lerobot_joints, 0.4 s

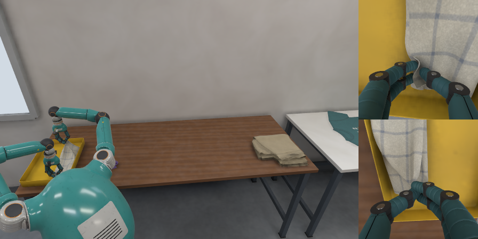R joints 132 70 -79 85 105 -99 1, 579 -226 915, 0 0 -100, 71 70 0, 0, tips 0 -5 145, 12 -3 145, -12 4 147. L joints 145 34 -92 102 -72 78 -40, 422 -63 829, 6 4 -100, -71 -70 -7, 2, tips 0 10 146, 12 -9 147, -12 -9 147. Torso joints 294. Base. Camera -850 285 1877, 53 -67 -52, -78 -62 0
{"right_j1.pos": 132.0, "right_j2.pos": 69.7, "right_j3.pos": -78.8, "right_j4.pos": 84.6, "right_j5.pos": 105.5, "right_j6.pos": -99.5, "right_j7.pos": 1.2, "right_grip.pos": 0, "right_thumb_x.pos": 0.0, "right_thumb_y.pos": -5.0, "right_thumb_z.pos": 145.2, "right_index_x.pos": 11.5, "right_index_y.pos": -2.8, "right_index_z.pos": 144.7, "right_middle_x.pos": -11.5, "right_middle_y.pos": 3.7, "right_middle_z.pos": 147.3, "left_j1.pos": 145.0, "left_j2.pos": 34.4, "left_j3.pos": -92.3, "left_j4.pos": 102.4, "left_j5.pos": -71.9, "left_j6.pos": 77.9, "left_j7.pos": -40.5, "left_grip.pos": 2, "left_thumb_x.pos": 0.0, "left_thumb_y.pos": 10.5, "left_thumb_z.pos": 145.9, "left_index_x.pos": 11.5, "left_index_y.pos": -8.8, "left_index_z.pos": 147.2, "left_middle_x.pos": -11.5, "left_middle_y.pos": -9.3, "left_middle_z.pos": 147.2, "t1.pos": 293.9, "forward.pos": 0.0, "left.pos": 0.0, "turn_left.pos": 0.0}

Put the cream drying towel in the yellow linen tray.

{"right_j1.pos": 132.0, "right_j2.pos": 69.7, "right_j3.pos": -78.8, "right_j4.pos": 84.6, "right_j5.pos": 105.5, "right_j6.pos": -99.5, "right_j7.pos": 1.2, "right_grip.pos": 0, "right_thumb_x.pos": 0.0, "right_thumb_y.pos": 20.6, "right_thumb_z.pos": 128.5, "right_index_x.pos": 11.5, "right_index_y.pos": -19.6, "right_index_z.pos": 135.0, "right_middle_x.pos": -11.5, "right_middle_y.pos": -20.3, "right_middle_z.pos": 134.2, "left_j1.pos": 145.1, "left_j2.pos": 34.1, "left_j3.pos": -92.3, "left_j4.pos": 102.3, "left_j5.pos": -71.8, "left_j6.pos": 77.9, "left_j7.pos": -39.8, "left_grip.pos": 0, "left_thumb_x.pos": 0.0, "left_thumb_y.pos": 6.0, "left_thumb_z.pos": 145.7, "left_index_x.pos": 11.5, "left_index_y.pos": -1.5, "left_index_z.pos": 147.0, "left_middle_x.pos": -11.5, "left_middle_y.pos": -1.0, "left_middle_z.pos": 146.8, "t1.pos": 293.9, "forward.pos": -0.2, "left.pos": -0.1, "turn_left.pos": 0.0}
